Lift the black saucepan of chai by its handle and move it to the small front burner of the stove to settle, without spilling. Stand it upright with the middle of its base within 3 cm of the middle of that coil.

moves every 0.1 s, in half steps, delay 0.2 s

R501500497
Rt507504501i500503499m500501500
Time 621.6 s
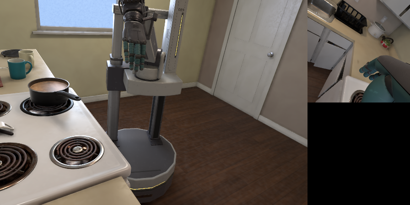C525 R489555446499600500524500403093t515490622i521603619m504605623r487605619l472601598e484519492

Rt534523501i501509496m500510498r500504498
Rt556553489i503523487m500522492r498514493l497504497
Rt553579469i505530479m500532485r497523486l494509493
Rt518588454i504527478m501530481r496529478l491515487
Rt487569459i503515485m501520485r497521483l491515485
Rt479538477i501504496m500513488l495506493
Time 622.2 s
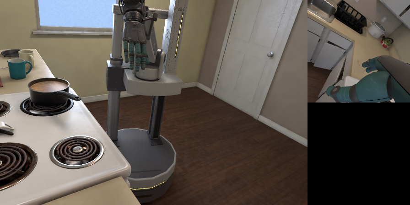C525 R489555446499600500524500403065t577550606i525629604m504631613r485623610l468608594e484519492

Ri500497503r499505494l498503496
Rt495503499i499484512m500495504r500499500l500499500
Rt502497503i498467516m500473516r501484511l501493506
Rt501496504i497458511m500456518r502464517l503478513
Rt504495504i498468505m500458511r503458514l504472511
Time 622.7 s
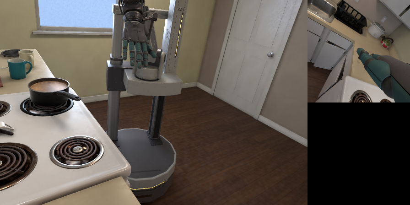C525 R489555446499600500524500403020t559602575i526630602m504645602r483638596l461618584e484519492

Rt504496503m500472503r502465506l505468506
Ri500492499l503478501
Rm500492499r500491499
Rt501499500i500497499r500495498l501495499
R499500498
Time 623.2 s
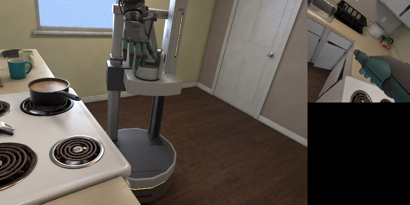C525 R489555446499600500524500403000t564596580i523590611m504597617r486590612l467580597e484519492

Rl500499500e500500500
Re502502499
Re500502500
R501498497e501502497
Re498502497
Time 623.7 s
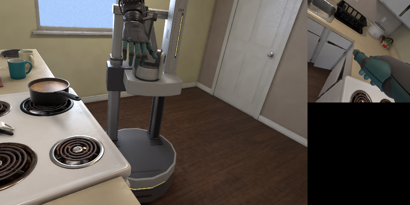C525 R489555446499600500524500403000t564596580i523588610m504593616r486587610l467577596e484519492

Re501502497
Re501504497
Re499504498
R500500500e501506497
Re499504498
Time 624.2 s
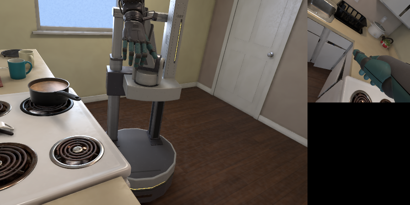C525 R489555446499600500524500403000t564596580i523588610m504593616r486587610l467577596e484520491

Re501504497
R501502497e501504497
Re501504497
Re498504497
R499502498e499504498
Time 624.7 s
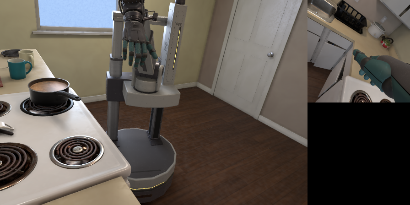C525 R489555446499600500524500403000t564596580i523588610m504593616r486587610l467577596e484521490

hold
hold
hold
hold
hold
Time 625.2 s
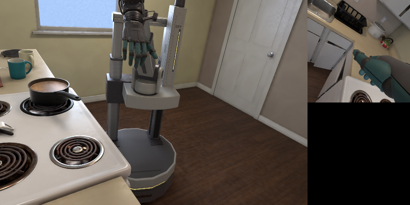C525 R489555446499600500524500403000t564596580i523588610m504593616r486587610l467577596e483521490

R482502505498506497500
R460502512494514494500
R437502520491522494500
R421502525487530492500
R413502531486532490500
R413502531486532490500
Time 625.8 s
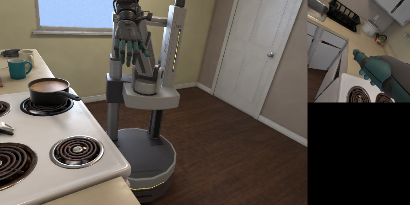C525 R479555449503600494511494401000t564596580i523588610m504593616r486587610l467577596e475524498

R413502528487532492500
R413502528487532492500
R413502528487532492500
R414502530486532493500
R414502530486532493500
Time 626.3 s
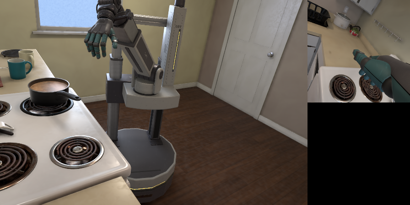C525 R455556457509597479480481404000t564596580i523588610m504593616r486587610l467577596e460530512

R413502528487532492500
R415502527486532490500
R418504527487532492500
R427504524490528492500
R440502518491522494500
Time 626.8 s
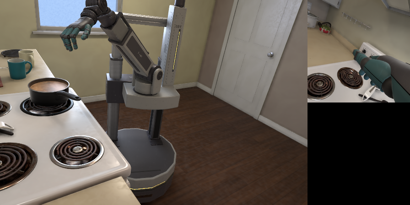C525 R432556466510592463450472418000t564596580i523588610m504593616r486587610l467577596e449535523

R457502511493518497500
R472502509496512498500
R486500504497506499500
hold
hold
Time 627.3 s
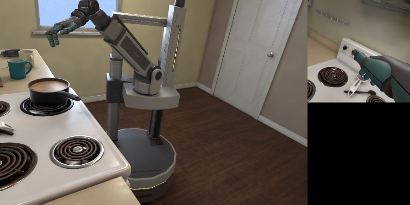C525 R419556470507589455436470429000t564596580i523588610m504593616r486587610l467577596e443537527

hold
hold
R502500496
hold
R502500496
hold
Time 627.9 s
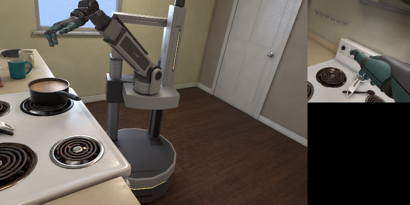C525 R419556470507589455436469430000t564596580i523588610m504593616r486587610l467577596e444537527

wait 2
R501504497
R501514497
R501526497e501524502
R501538497e500538500
R502546499e499546503
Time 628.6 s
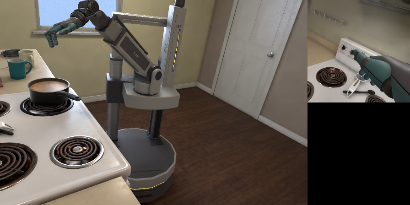C525 R419558470507589455436469429000t564596580i523588610m504593616r486587610l467577596e444540527

R502544499e499544503
R501544497e498544501
R501544497e498544501
R501542497e500542500
R501544497e498544501
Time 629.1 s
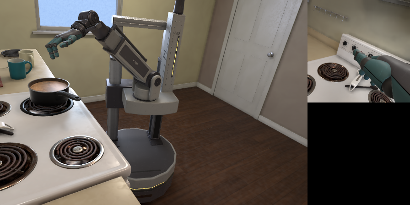C525 R419571470507589455436469429000t564596580i523588610m504593616r486587610l467577596e444553527

R502544499e500544500
R502536499e501536502
R499534498e500534500
R499542498e499542498
R502542499e500542500
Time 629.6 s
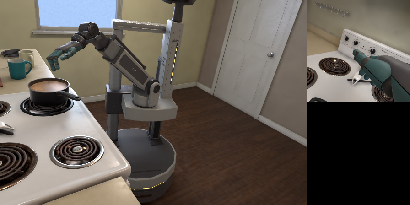C525 R419582470507589455436469430000t564596580i523588610m504593616r486587610l467577596e444564527

R502532499e503532501
R501524497e499526498
R501518497e499518498
Re500508500
hold
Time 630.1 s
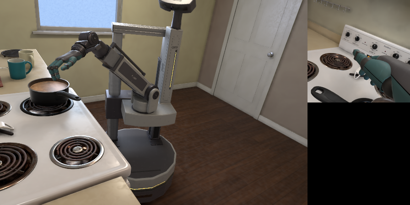C525 R419591470507589455436469430000t564596580i523588610m504593616r486587610l467577596e444572527

hold
hold
hold
R503512493
R504526488
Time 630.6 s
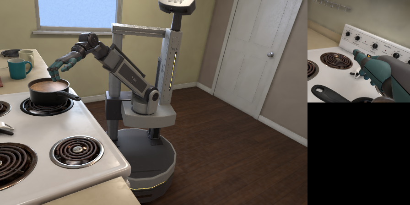C525 R419591470507589455436469430000t564596580i523588610m504593616r486587610l467577596e444572527

R505542482
R506552477502502499500
R507560474
R507560474
R506552477500502500500
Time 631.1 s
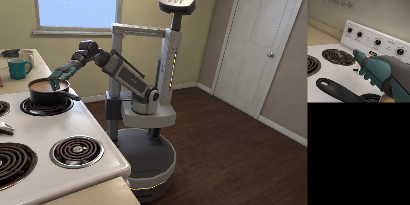C525 R420603465507589456435470430000t564596580i523588610m504593616r486587610l467577596e445582523

R507544481
R508536487
R510530493
R509522496
R508518497
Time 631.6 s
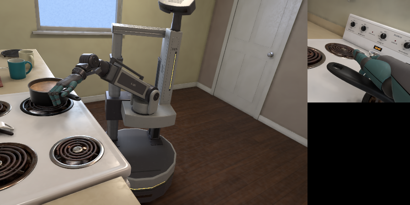C525 R422614461507589455435470430000t564596580i523588610m504593616r486587610l467577596e448592521

R505512497
R503506498
hold
hold
R501502497i500495499m500494499r501494500l501495499
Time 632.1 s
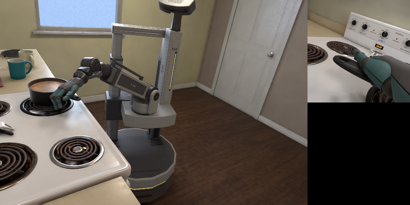C525 R423617461507589455435470430000t564596579i523588610m504593616r486587610l467577596e449594521

Ri499485497m500483497r501484497l502487497
Ri499485497r501484497
Ri499485496m500484495r501485495l500502500
Ri499486494m501485494r501486494
Ri499487494m501486493r501486493
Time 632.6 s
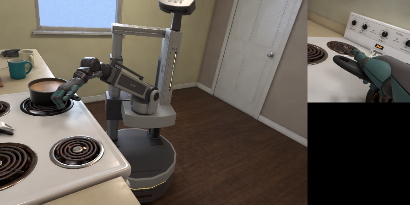C525 R423617461507589455435470430000t564596579i523573607m504576613r487570607l469566594e449594521

Ri500488493m500486492r501487492
Ri500489492m500488491r501488491
Ri500489491m500488490r501488490
Ri499488490m500487489r500488489
Ri500488488m500487487r500488487
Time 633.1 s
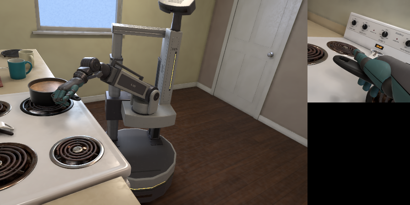C525 R423617461507589455435470430000t564596579i522554596m505555601r489550595l468574595e449594521

Ri500488487m500487485r500489486
Ri500501500m500501500r500501500l500496499
Ri500500499m500500499r500500499
Ri500500499m500500498r500500499l500495499
Ri500499497m500499497r500499498l501495499
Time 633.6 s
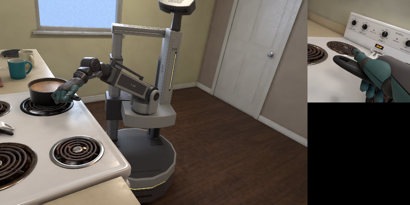C525 R423617461507589455435470430000t564596579i522544586m505544590r489540584l468571595e449594521

Ri500499496m500498496r500499497l501495499
Ri500499496m500499496r500499497l501495498
Ri500498495m500498495r500498496l501496499
Ri500498495m500498495r500499496
Ri500499495m500499495r500499496l500498499
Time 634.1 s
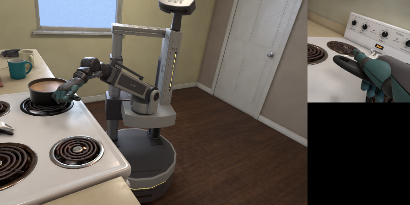C525 R423617461507589455435470430000t564596579i522541579m505541583r489537579l469564593e449594521

Ri500499495m500499495r500499496l500498499
Ri500499495m500499495r500499496l500498499
Rm500499495r500499496l500498499
R501502497502500503500i500499495m500499495r500499496l500498499
R501500497503500505500m500499495r500499496l500498499
R499500498504500507500i500499495m500499495r500499496l500498499
R498498497505502508500
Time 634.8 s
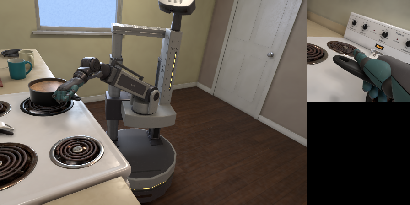C525 R423617461506590456436470430000t565596579i521538574m505537577r489535573l469561591e449594520

R498498497504502507500i500499497m500500496
R501498497504500507500m500500498r500500498
R499498498i500500499m500501500r500501500l501497499
Ri500501500
Ri500500499m500500499
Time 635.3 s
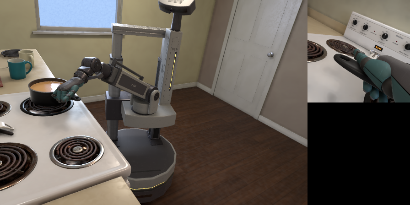C525 R422617460501591459437469429000t564596579i521537574m505536574r489533571l470559590e450593519

Ri500501500m500501500r500501500l500498499
Rl500498499
hold
R501498497501500502500l500498499
Rl500498498
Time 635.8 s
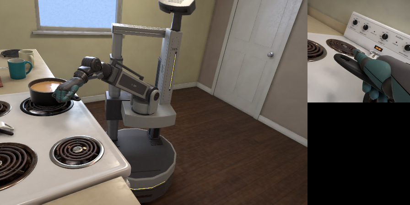C525 R422616460500591459437469429000t564596579i521538576m505537576r489535572l470555589e450593519

Rm500500498l500498498
R502500499i500500498l501498498
Rr500500498l501498498
Ri500500497m500500497l500498498
Rl500498498
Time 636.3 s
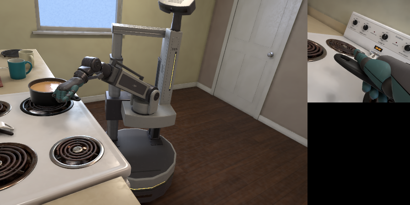C525 R422616460500591459437468429000t564596579i521538576m505536575r489535572l471552586e450593519

R499498498503500501500i501499493m500499494r500499495
R499498498504500502500l500498498
R499498498503500505500
R502496499504500507500m500500495r500500496
R502496499505500508500m500500495r500500496l500498498
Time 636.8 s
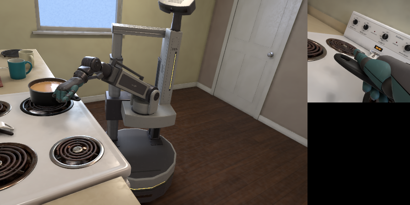C525 R422617460499592460437469429000t564596579i522537574m505534572r489533570l471549584e450593519

R499496498507500510500m500500495
R499494498509500511500m500500495
R499494498510502512500m500500495l501499498
R499492498510502512500
R497492499511500514500
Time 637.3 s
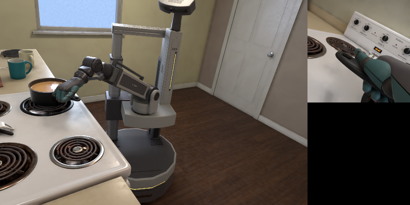C525 R421617460494593463440467427000t563598577i522537574m505533571r489532571l471547582e451592517

R497492499513500516500l500499498
R500490500514500517500
R500490500514500517500m500500494
R500490500515500516500
R500490500516500518500
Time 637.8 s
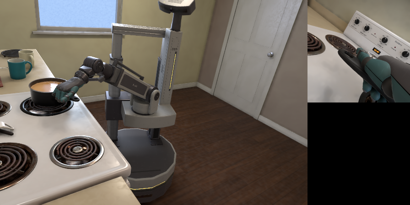C525 R420617460487593466442465427000t560601574i522537574m505533572r489532574l472547581e453592517

hold
R503488501515500516500
hold
hold
hold
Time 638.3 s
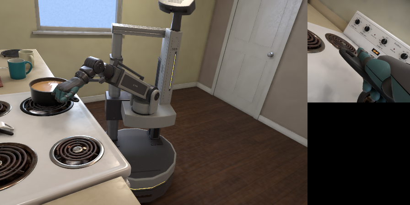C525 R420616460484593468443465426000t560602573i522537574m505533572r489532575l472547582e453592516

hold
hold
hold
hold
hold
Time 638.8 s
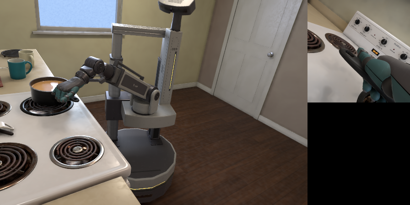C525 R420616460484593468443465426000t560602573i522537574m505533572r489532575l472547582e453592516

hold
hold
hold
hold
hold
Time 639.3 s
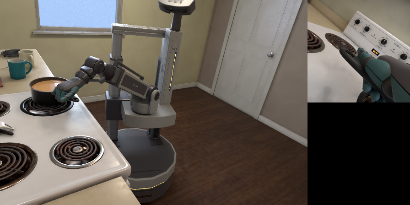C525 R420616460484593468443465426000t559602573i522537574m505533572r489531575l472548582e453592516

hold
hold
hold
hold
hold
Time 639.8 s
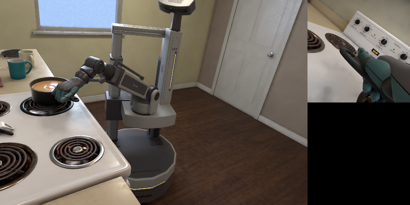C525 R420616460483593468443465426000t559602573i522537573m505533572r489532575l472548582e453592516

hold
Ri500500495
hold
hold
hold
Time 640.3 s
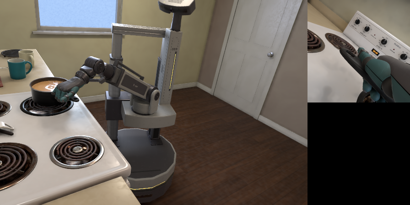C525 R420616460483593468443465426000t559602573i522537573m505532572r489532576l472548582e453592516

hold
hold
Ri500500495
hold
hold
